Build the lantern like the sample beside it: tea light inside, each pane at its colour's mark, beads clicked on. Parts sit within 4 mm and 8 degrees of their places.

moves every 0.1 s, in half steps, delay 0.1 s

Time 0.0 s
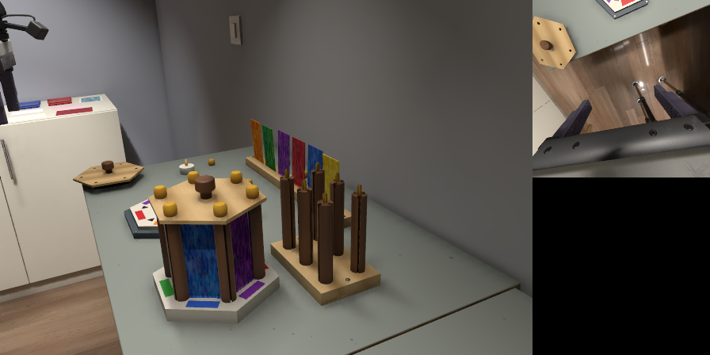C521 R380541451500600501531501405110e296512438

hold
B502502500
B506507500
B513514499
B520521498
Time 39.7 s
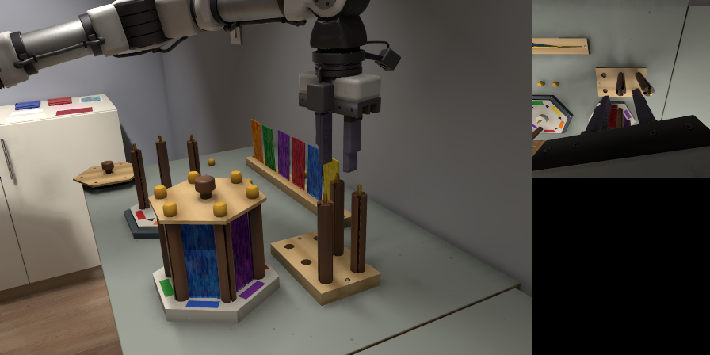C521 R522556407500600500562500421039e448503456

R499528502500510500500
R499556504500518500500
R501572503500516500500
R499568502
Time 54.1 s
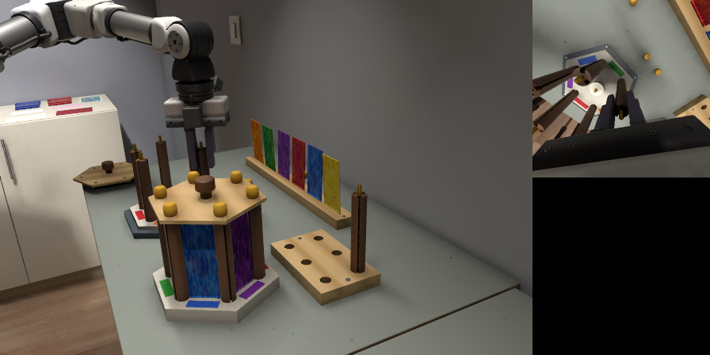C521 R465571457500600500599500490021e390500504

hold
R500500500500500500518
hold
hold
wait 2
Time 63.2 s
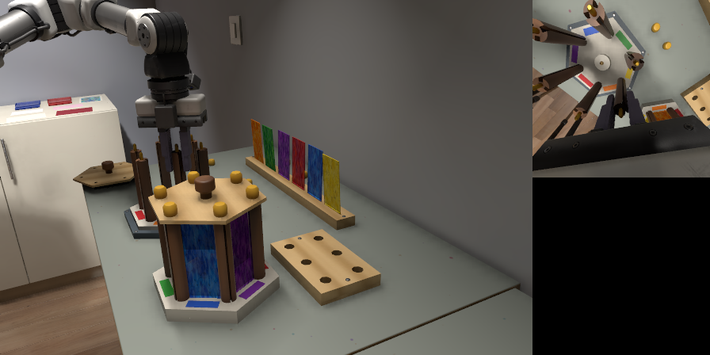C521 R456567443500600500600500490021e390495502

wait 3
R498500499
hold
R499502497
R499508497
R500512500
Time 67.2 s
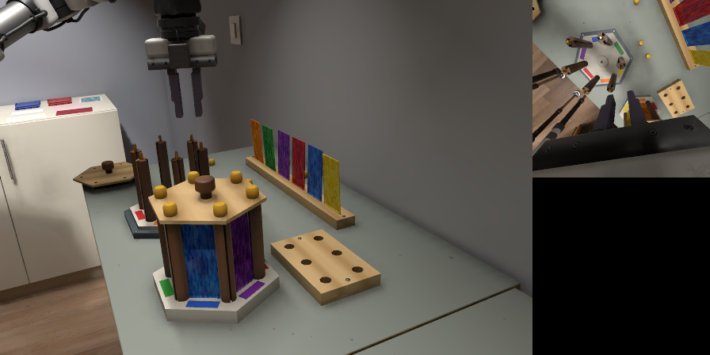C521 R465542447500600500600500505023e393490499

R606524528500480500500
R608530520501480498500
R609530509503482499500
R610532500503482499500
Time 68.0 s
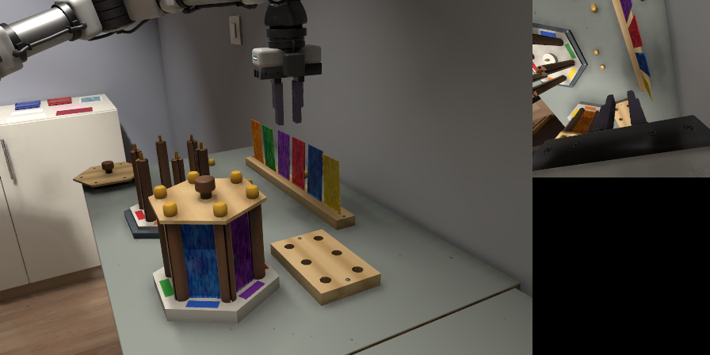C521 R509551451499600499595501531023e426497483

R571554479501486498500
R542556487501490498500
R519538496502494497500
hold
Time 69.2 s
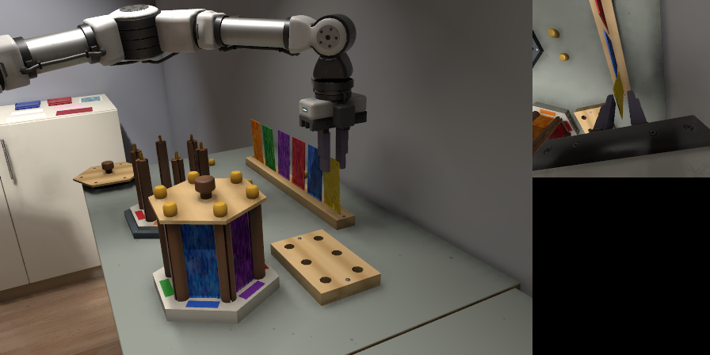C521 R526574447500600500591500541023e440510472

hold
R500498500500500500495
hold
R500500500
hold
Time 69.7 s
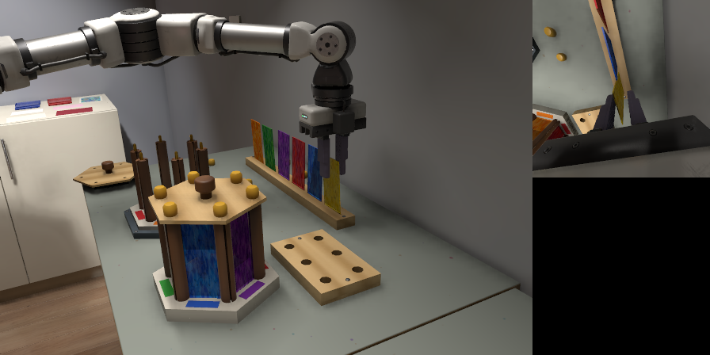C521 R526574447500600500591500541022e440510472

R500500500500500500495
hold
R500500500500500500496
hold
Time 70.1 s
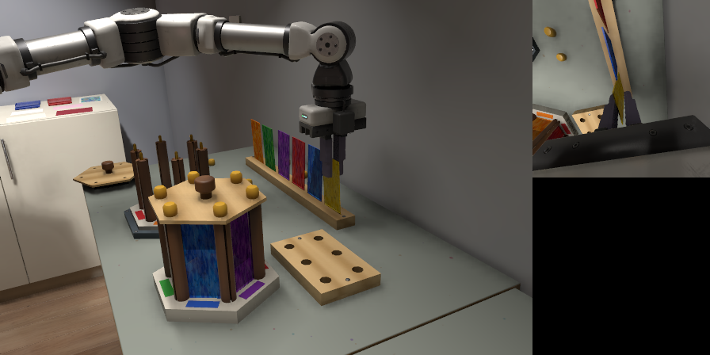C521 R526574447500600500591500541007e440510472

R500500500500500500497
hold
hold
hold
R500480500500500500497
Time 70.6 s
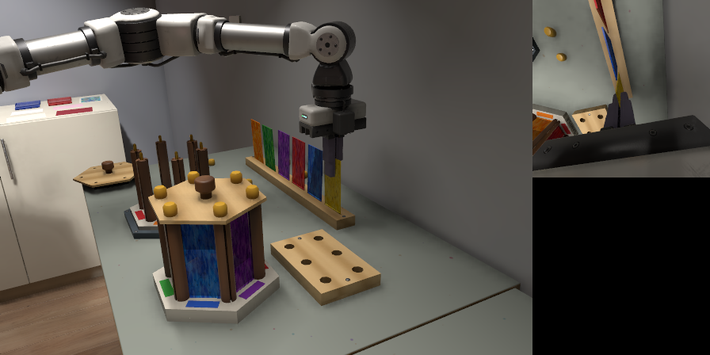C521 R526574447500600500591500541001e440510472

R497458498500504500500
R478438486502514501500
R455434473503526499500
R435438457503536499500
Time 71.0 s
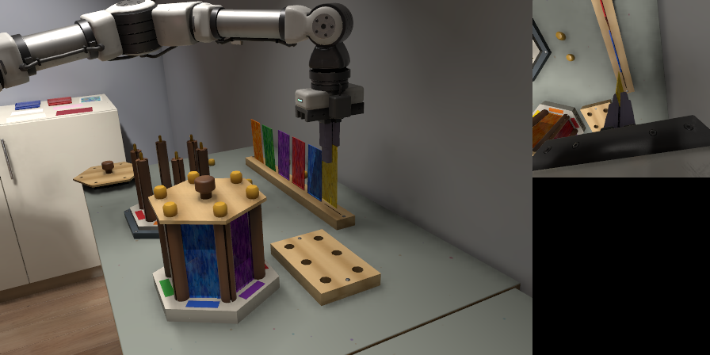C521 R521564444501600501595499532001e437504474

R420448450504538501500
R413456446504538501500
R410458451504538501500
R405456462504540501500
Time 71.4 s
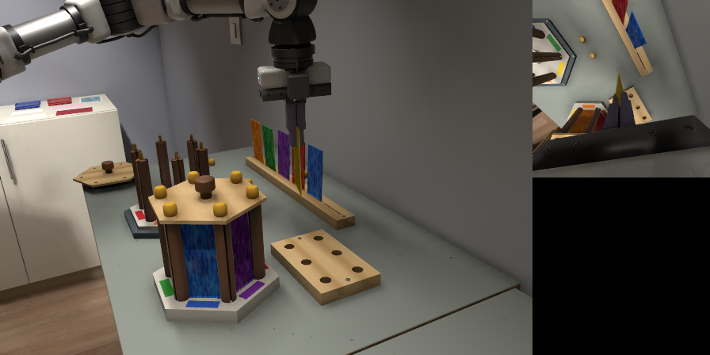C521 R504554434502600505600497505001e428495480

R403454477504540501500
R401454498503538502500
R401454517503538502500
R403456535504540501500
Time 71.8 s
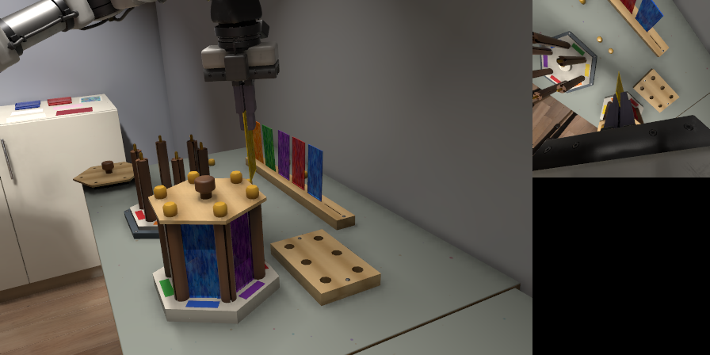C521 R487545432504600507598498481001e419490486

R406458549504540501500
R411458556503538502500
R417462558503536502500
R431482548503532502500
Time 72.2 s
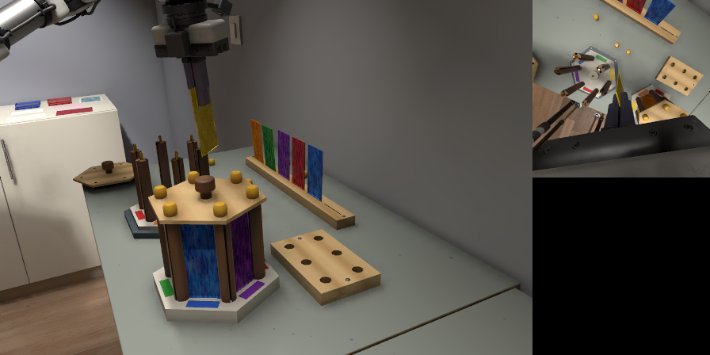C521 R467537442506599509589498454001e401487496

R449502534503524499500
R474510519502514501500
hold
hold
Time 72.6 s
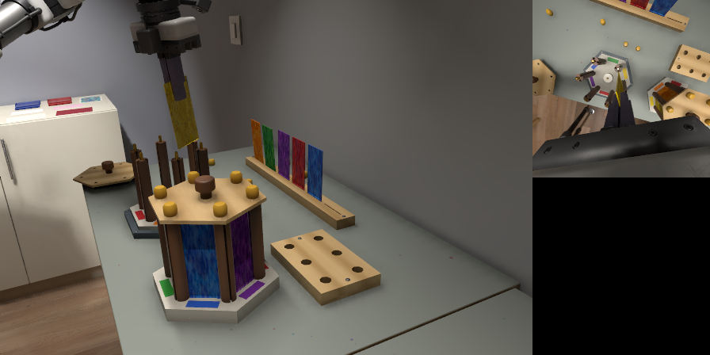C521 R458536448508599510581500442001e388490501

hold
hold
R502504501
R503508502
R502512501
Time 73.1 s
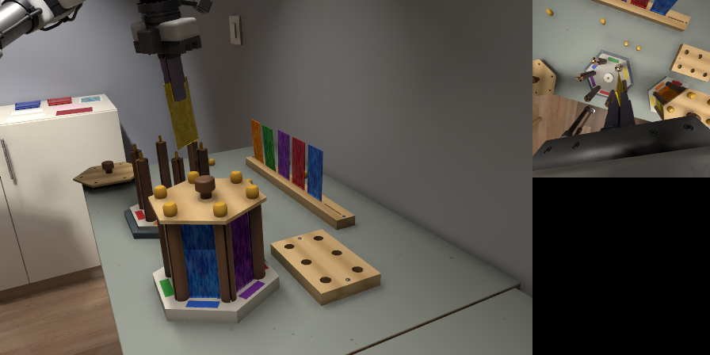C521 R459537448507599510581500442001e388490501

R500512500
R500512500
R502510501
R500510500
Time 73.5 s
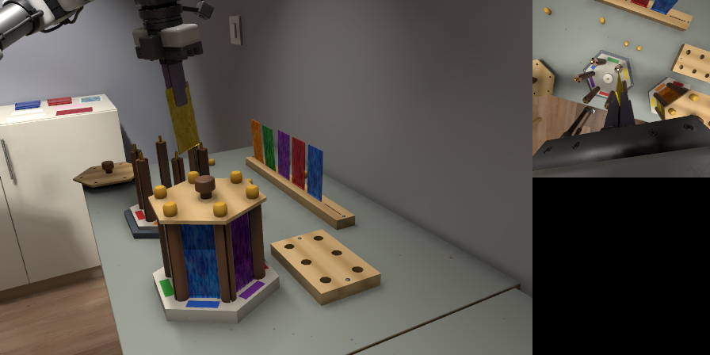C521 R459539448507599510581500442001e388491501

R500512500
R497508498
R495504497
R498504496
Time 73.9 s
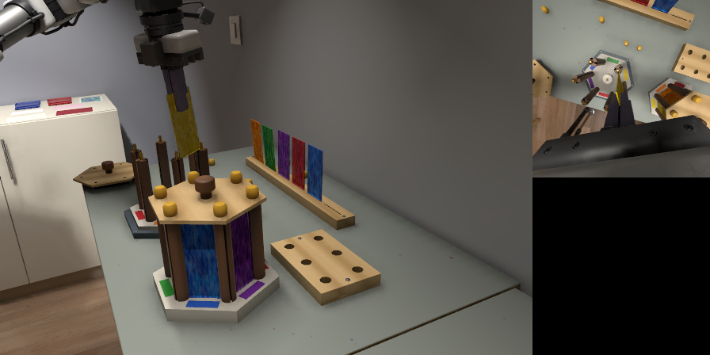C521 R459541448507599510581500442001e389492502

R498508499
R500510500
R502510501
R502506501
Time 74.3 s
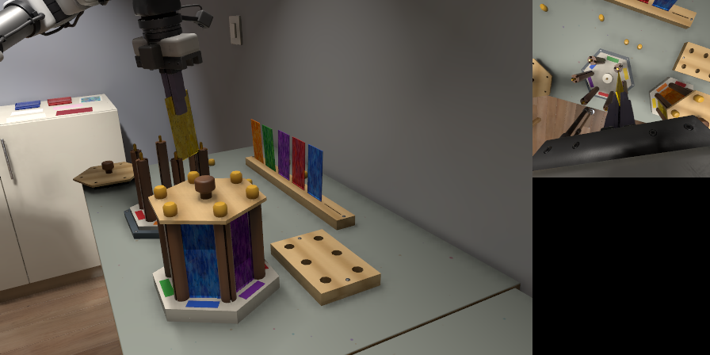C521 R458543448507599510581500442001e389493502

hold
hold
R504502505493498503500
R506506509488498507500
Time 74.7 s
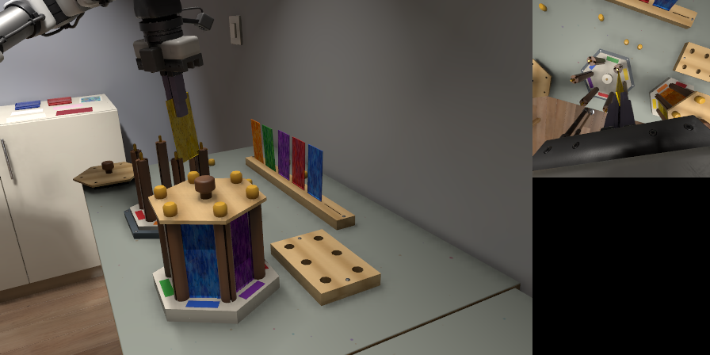C521 R459543448507599510581500442001e389494502

R507514512486498510500
R506524509487500508500
R504548505492500505500
R502572501
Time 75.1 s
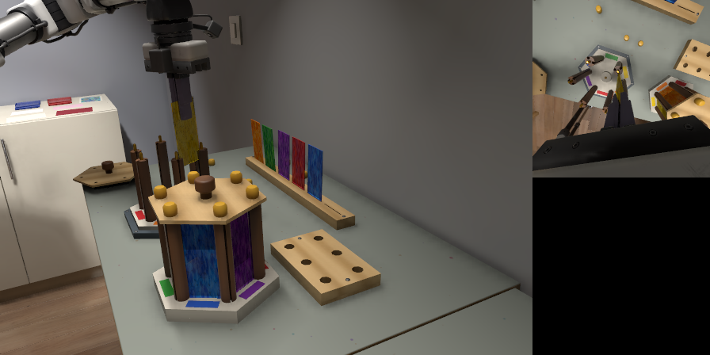C521 R460547450501600500582499443001e389499504

R500588500
R500590500
R500578500
R500562500
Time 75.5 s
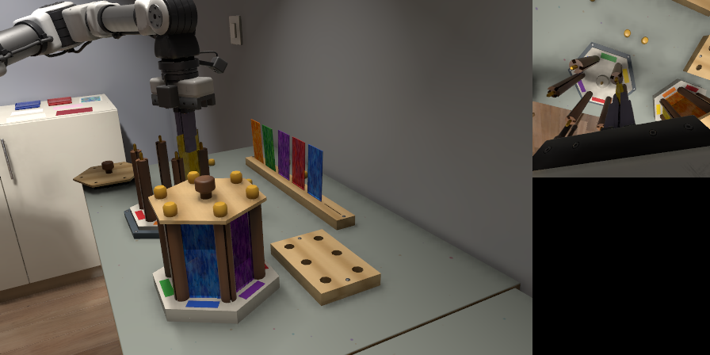C521 R460563450501600500582499443001e389506505

R500534500
R500512500
R500502500
hold
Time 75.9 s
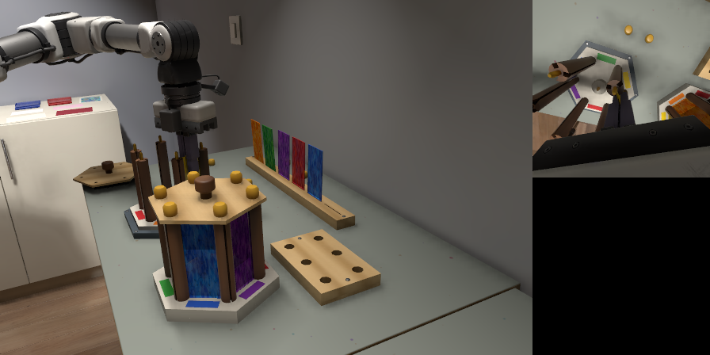C521 R460571450501600500582499443001e390510506

hold
hold
hold
hold
R500500500500500500521
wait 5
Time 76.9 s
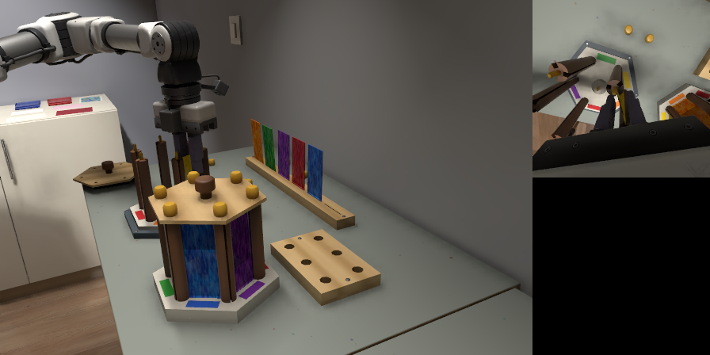C521 R460571450501600500582499443022e390510506

hold
hold
R500480500
R502458501
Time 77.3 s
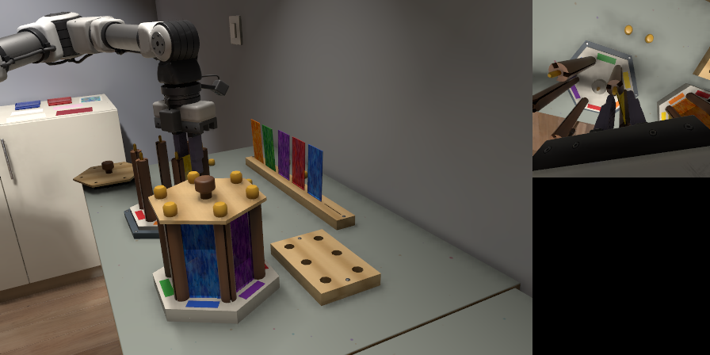C521 R460569450501600500582499443022e390509506

R503438502500492500500
R511430502500482500500
R527426506500470500500
R550430511499464502500
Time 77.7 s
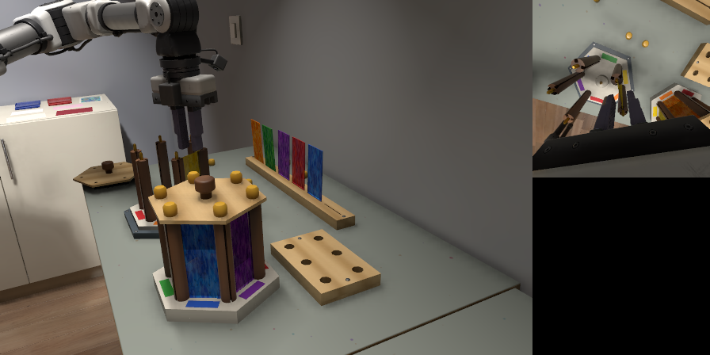C521 R462558450501600500587499450022e390504505

R572450514499460502500
R586472518502460501500
R594492521502460501500
R596504522500460500500
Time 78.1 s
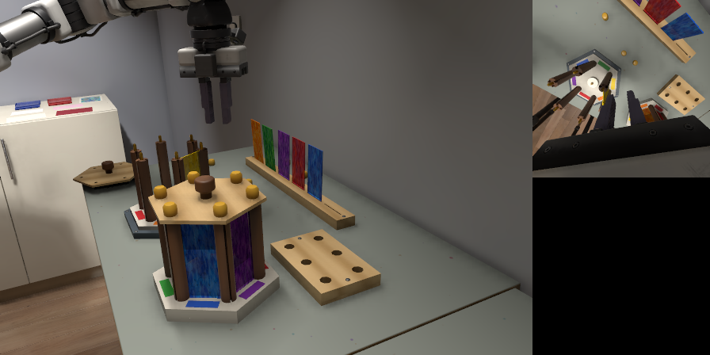C521 R479548454500600500598500480022e402497498

R596512522500458500500
R594518521501458498500
R594522521501460498500
R594524521501460498500
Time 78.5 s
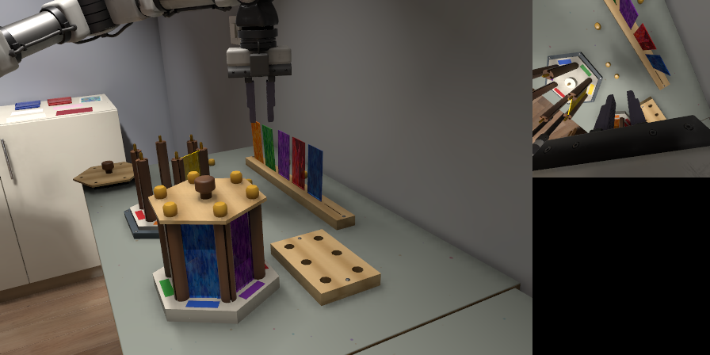C521 R499551458499600500600501509022e416498491

R594528521501460498500
R588536519503460499500
R565548514503466499500
R541554507501476498500
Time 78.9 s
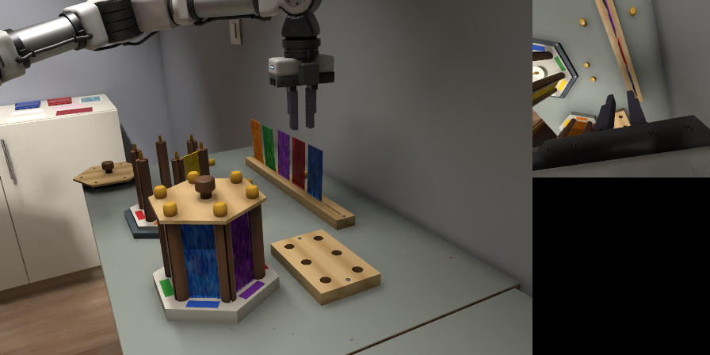C521 R516558462499600500593501536022e429503482

R518540505501486498500
R507516504
hold
hold
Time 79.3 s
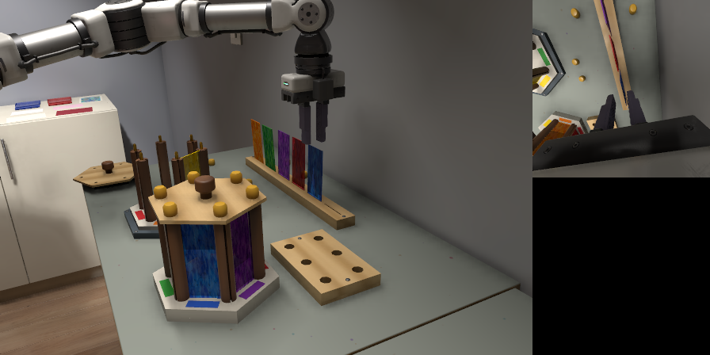C521 R519563462499600500591500542022e431505481

R500524500498502499500
R502546501
R502560501
R500552500
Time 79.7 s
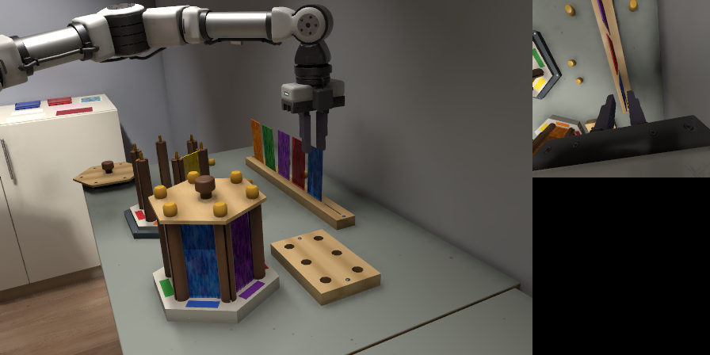C521 R519569463500600499591500541022e431508481

R498534499
hold
hold
R500498500500500500495
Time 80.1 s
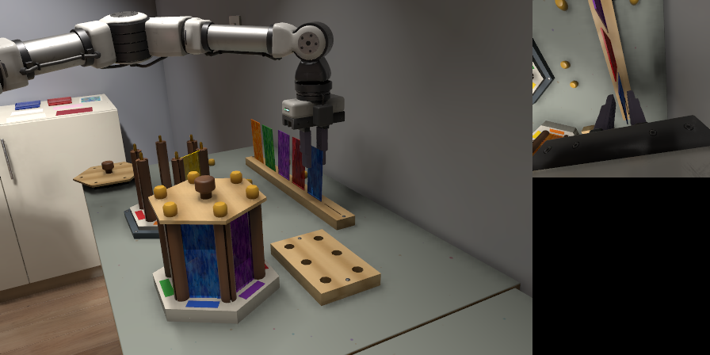C521 R519574463500600499591500541022e431511482

hold
hold
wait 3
R500500500500500500495
hold
